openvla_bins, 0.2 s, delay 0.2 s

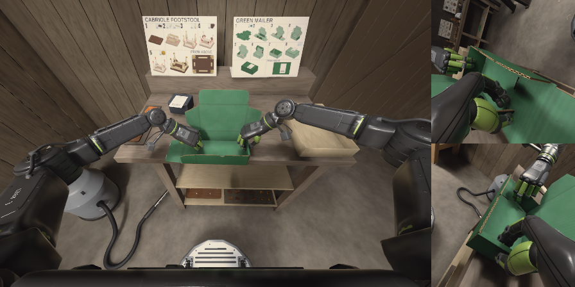R 140 17 638, 0 65 76, -100 -4 4, 3, tips 16 39 123, 25 56 124, 7 57 124, -10 43 56, -22 42 51. L -99 13 676, 16 31 94, -92 -31 26, 16, tips 15 -31 125, 24 -62 125, 6 -62 125, -10 -40 67, -22 -39 60. Base. Head 0 49. Camera 1407, 0 -66 -75

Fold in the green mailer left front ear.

128 129 128 128 128 128 0 128 128 128 128 128 128 128 128 128 128 128 128 128 128 128 128 128 128 128 128 128 44 128 128 128 128 128 128 128 128 128 128 128 128 128 128 128 128 128 128 128 128
